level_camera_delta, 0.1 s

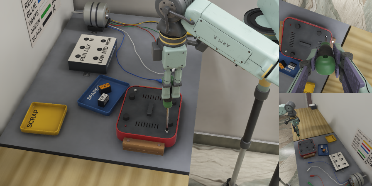R 78 661 734, 0 100 0, 13 0 -99, 31. Base. Camera 886, 0 68 73, 100 0 0

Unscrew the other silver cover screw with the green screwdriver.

R500501501500542501469 B500500500
